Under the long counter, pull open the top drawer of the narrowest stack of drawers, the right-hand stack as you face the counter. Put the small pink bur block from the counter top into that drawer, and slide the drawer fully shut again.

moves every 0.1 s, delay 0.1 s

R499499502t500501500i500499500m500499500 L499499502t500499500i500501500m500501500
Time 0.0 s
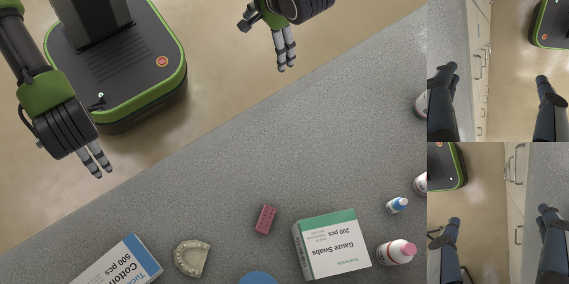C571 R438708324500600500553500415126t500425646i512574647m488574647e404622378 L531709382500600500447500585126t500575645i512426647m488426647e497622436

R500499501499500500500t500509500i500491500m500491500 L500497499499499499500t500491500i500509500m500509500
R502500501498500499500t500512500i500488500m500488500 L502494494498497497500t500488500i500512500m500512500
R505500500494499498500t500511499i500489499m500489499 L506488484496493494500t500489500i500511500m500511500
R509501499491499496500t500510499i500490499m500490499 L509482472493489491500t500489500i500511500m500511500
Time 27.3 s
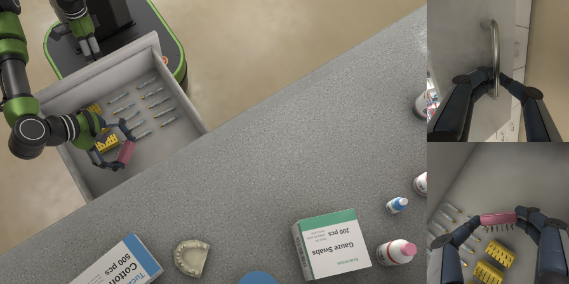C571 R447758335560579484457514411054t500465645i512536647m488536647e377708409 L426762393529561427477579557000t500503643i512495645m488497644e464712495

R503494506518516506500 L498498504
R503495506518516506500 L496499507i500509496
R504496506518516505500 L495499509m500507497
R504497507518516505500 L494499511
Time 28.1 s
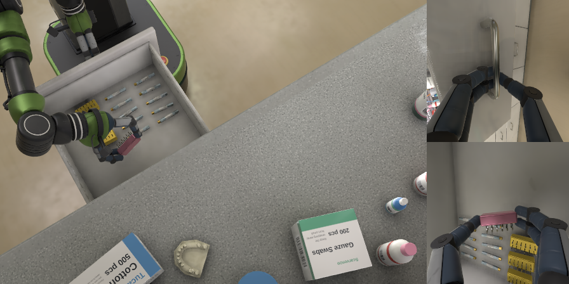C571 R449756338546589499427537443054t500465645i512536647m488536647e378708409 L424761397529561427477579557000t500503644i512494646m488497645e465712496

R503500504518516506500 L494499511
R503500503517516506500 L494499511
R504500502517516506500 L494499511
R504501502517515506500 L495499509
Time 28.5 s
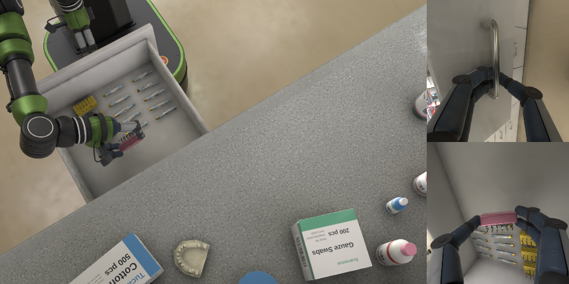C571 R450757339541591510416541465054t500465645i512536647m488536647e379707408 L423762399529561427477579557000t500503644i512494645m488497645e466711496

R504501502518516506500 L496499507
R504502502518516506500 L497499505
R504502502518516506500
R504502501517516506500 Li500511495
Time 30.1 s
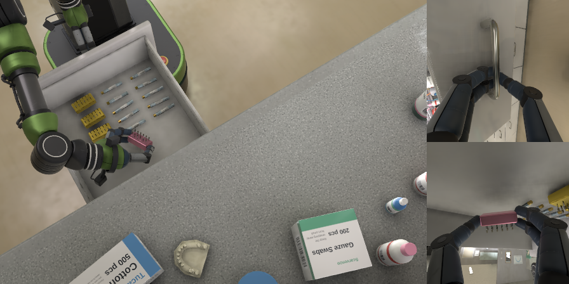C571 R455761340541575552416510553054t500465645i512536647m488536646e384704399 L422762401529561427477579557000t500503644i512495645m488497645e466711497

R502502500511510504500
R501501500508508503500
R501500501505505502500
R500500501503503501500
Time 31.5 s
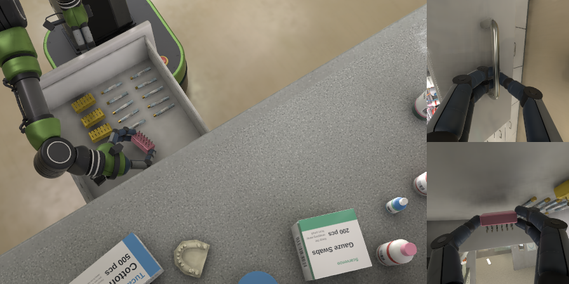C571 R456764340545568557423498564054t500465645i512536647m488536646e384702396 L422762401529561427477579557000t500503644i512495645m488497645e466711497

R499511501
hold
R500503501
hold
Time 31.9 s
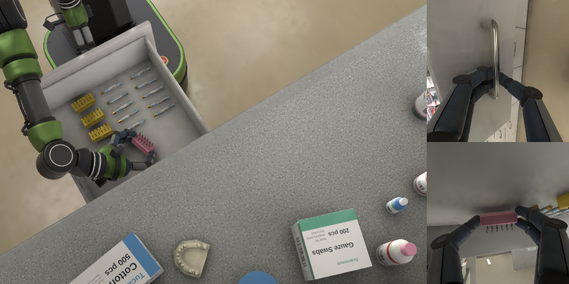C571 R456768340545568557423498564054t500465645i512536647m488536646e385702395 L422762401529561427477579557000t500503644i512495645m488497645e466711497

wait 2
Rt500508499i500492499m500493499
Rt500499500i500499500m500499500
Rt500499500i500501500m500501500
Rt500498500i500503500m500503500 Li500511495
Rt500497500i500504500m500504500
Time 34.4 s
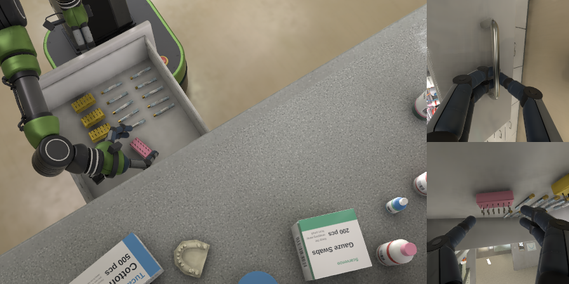C571 R455761341545569557423498564074t500454645i512545646m488545647e384703398 L422762401529561427477579557000t500503644i512495645m488497645e466711497

R486438505493492503500
R480437502492491504500
R473440496490489505500
R465447489489487505500
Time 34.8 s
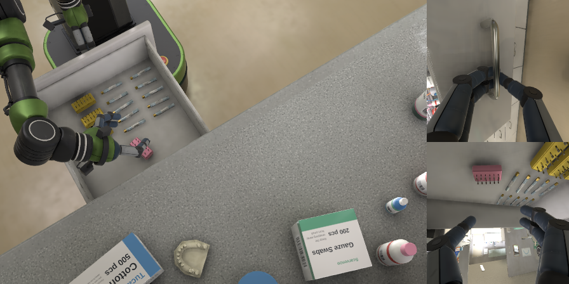C571 R450739342537575554418500557074t500454645i512545646m488545647e382705401 L422762401529561427477579557000t500503644i512495645m488497645e466711497

R457454482488486506500
R453462478488485506500
R452467477488486506500
R456473478489487505500
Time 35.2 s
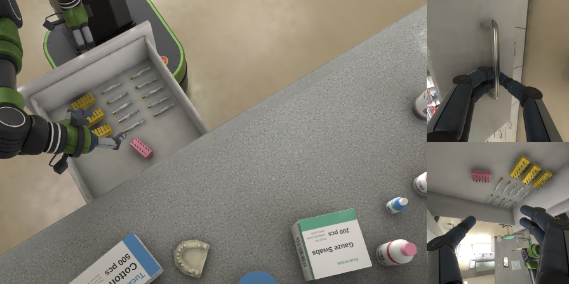C571 R439726337526583549411501546074t500454645i512545646m488545647e381703397 L422762401529561427477579557000t500503644i512495645m488497645e466711497

R463477481490489505500
R472483486493491504500
R480488491495494503500
R488492495497496502500
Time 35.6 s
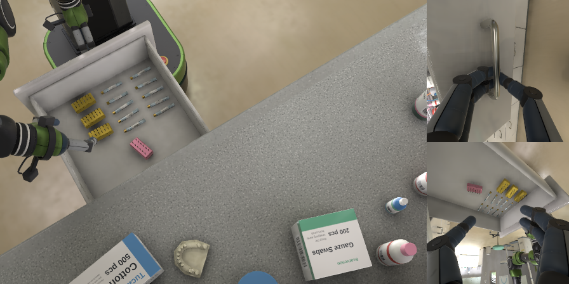C571 R426719330516589542406501534074t500454645i512545646m488545647e380701391 L422762401529561427477579557000t500503644i512495645m488497645e466711497

hold
hold
R499499501
hold
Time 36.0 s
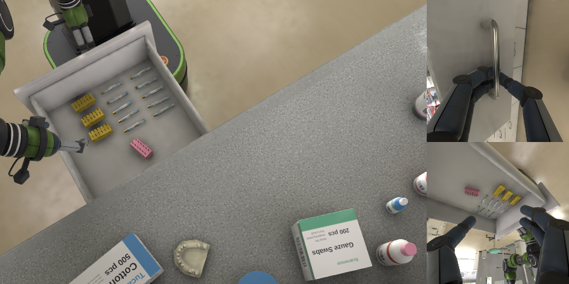C571 R422717329513591540405500531074t500454645i512545646m488545647e380700389 L422762401529561427477579557000t500503644i512495645m488497645e466711497

hold
R500499501 L500499502
L500499501
L501499500
L501499499
L502499499t500488494i500512494
L502499499i500509496
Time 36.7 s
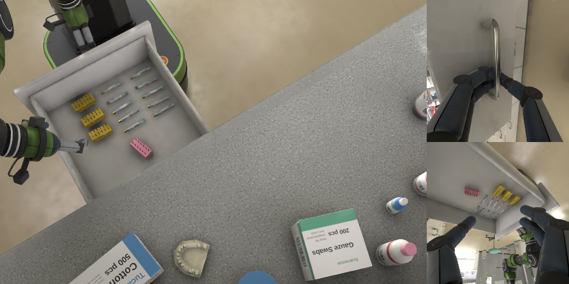C571 R422717329513591540405500531074t500454645i512545646m488545647e379700389 L422762401529561427477579557000t500503644i512496645m488497645e466711497

L502499498
L502498498m500508496
L502498498
L502498498
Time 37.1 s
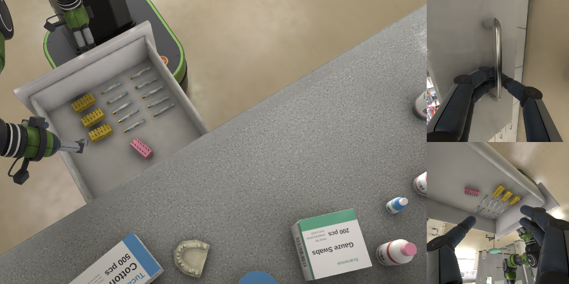C571 R422717329513591540405500531074t500454645i512545646m488545647e379700389 L422762400529561427478579557000t500503644i512497645m488497645e466711497

L504499495499500500500
L506499491
L511499484497500499500
L517499475496500498500
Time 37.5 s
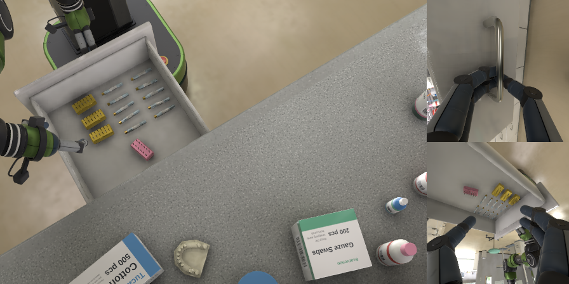C571 R422717329513591540405500531074t500454645i512545646m488545647e380700389 L423761398529561426478579557000t500503644i512497645m488498645e465711496

L524498464494500497500
L530498455493500497500
L535498448491500497500
L537498444491500496500
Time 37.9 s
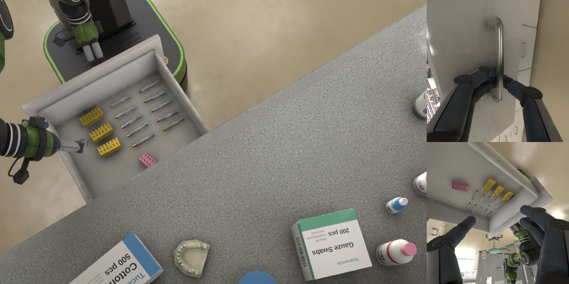C571 R422717329513591540405500531074t500454645i512545646m488545647e380700389 L430761387531555423480583552000t500503644i512497645m488499644e463712494

L538498443490500496500t500489495i500507497m500505498
L538498443490500496500t500491496i500506498m500504499
L538498443490500496500t500492496i500505498m500503499
L538498443490500496500t500491495i500506497m500504498
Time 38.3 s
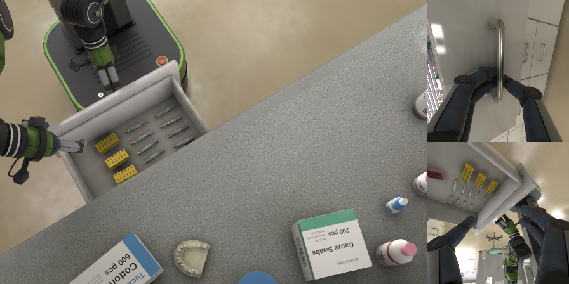C571 R422717329513591540405500531074t500454645i512545646m488545647e380700389 L442761368533545417483589542000t500503644i512497645m488499644e460711487

L538498443491500496500t500489494i500507496m500505497
L538498443491500496500t500488493i500508495m500506497
L538498443491500496500i500508496
L537498444491500496500t500488494
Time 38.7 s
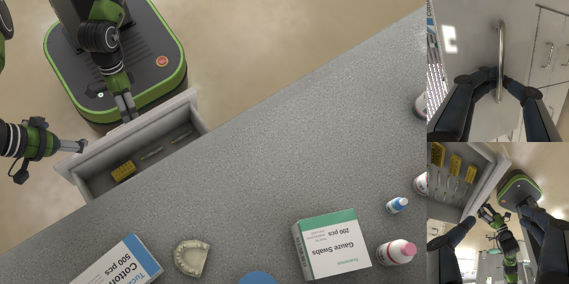C571 R422717329513591540405500531074t500454645i512545646m488545647e379700389 L454761349535535413487594533000t500503643i512497645m488499643e458710476

L535498447492500497500
L532498451494500498500
L529498457
L525498463
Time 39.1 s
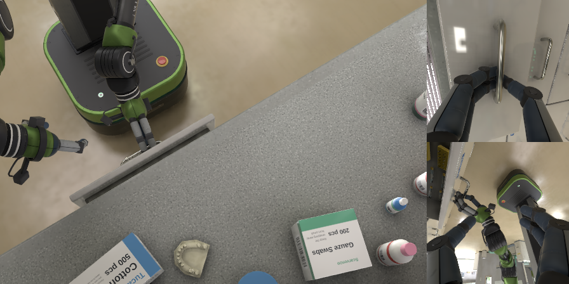C571 R422717329513591540405500531074t500454645i512545646m488545647e379700389 L464760332536527411490596525000t500503643i512497645m488499643e458706462

L521498470
L516498477
L511498484
L508498490
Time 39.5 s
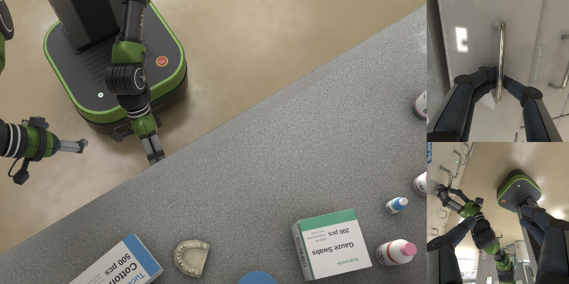C571 R422717329513591540405500531074t500454645i512545646m488545647e379700389 L471760322536526410490597524000t500503643i512497645m488499643e459702450

hold
L502499498
hold
hold
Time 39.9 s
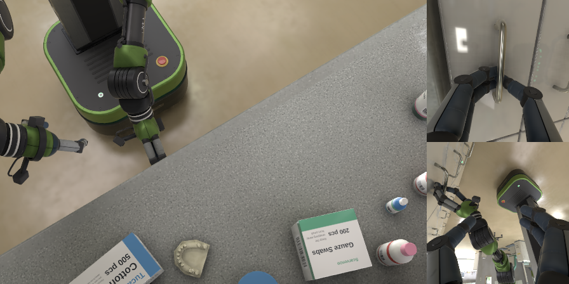C571 R422717329513591540405500531074t500454645i512545646m488545647e379700389 L472760320536526410490597524000t500503643i512497645m488499643e459700447

hold
L499499502t500489494m500505498
L497499506t500500499i500497500m500495502
L496499508t500522502i500480502m500475504
L495498509t500533502i500466502m500469503
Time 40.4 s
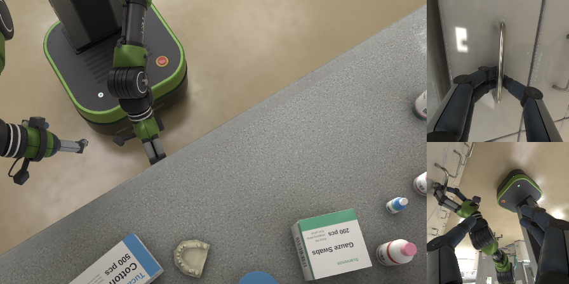C571 R422717329513591540405500531074t500454645i512545646m488545647e379700389 L472760320536526410490597524000t500504643i512495645m488497644e459700447

Lt500531502i500471502m500464502
L498499506t500522500i500478500m500469500
L497500507m500472499
L494499511m500477499
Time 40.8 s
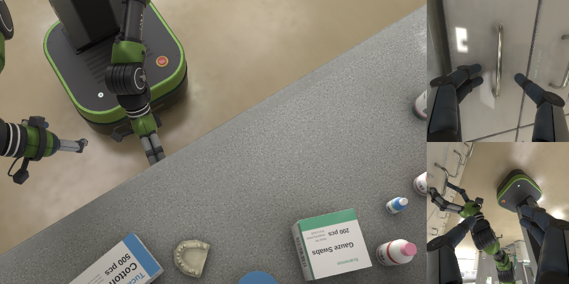C571 R422717329513591540405500531074t500454645i512545646m488545647e379700389 L470760323536526410490597524062t500540646i512461647m488461646e459702451

L489497521m500483499
L483496533502500500500m500497500
L478491545504500501500m500509501
L477486552505500502500m500512501
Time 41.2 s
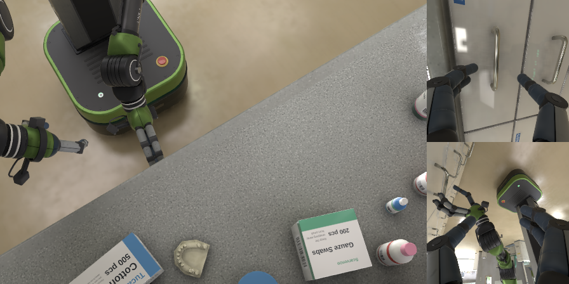C571 R422717329513591540405500531074t500454645i512545646m488545647e379700389 L467759329536527411490596525072t500542645i512459647m488447645e458704456

L478483553506500502500m500510501
L480484550506500502500
L483486543505500502500
L486488535504500502500
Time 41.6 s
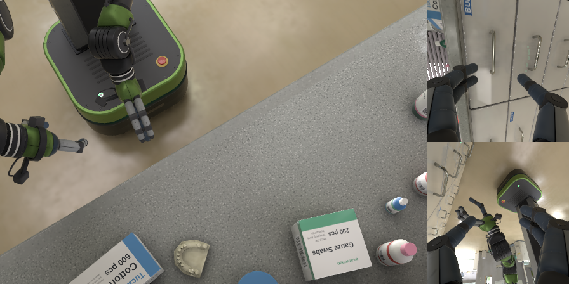C571 R422717329513591540405500531074t500454645i512545646m488545647e379700389 L460755345535534413488594532066t500542645i512459647m488458646e458709472

L490491526
L493494517502500501500
L496497510
hold
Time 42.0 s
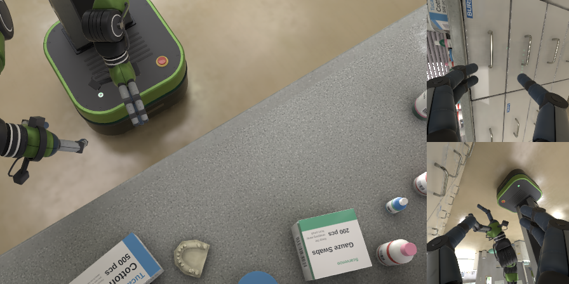C571 R422717329513591540405500531074t500454645i512545646m488545647e379700389 L457752353534537414486593535066t500542645i512459647m488459646e459711479

hold
hold
hold
hold
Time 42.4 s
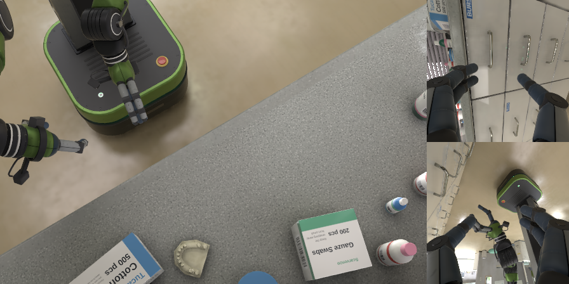C571 R422717329513591540405500531074t500454645i512545646m488545647e379700389 L456752354534538414486593535066t500542645i512459647m488459646e459711480

hold
hold
hold
hold
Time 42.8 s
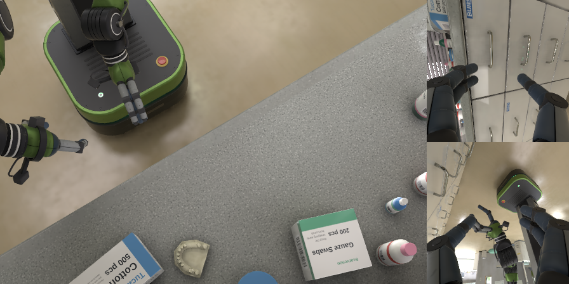C571 R422717329513591540405500531074t500454645i512545646m488545647e379700389 L456752354534538414486593535066t500542645i512459647m488459646e459711480

done
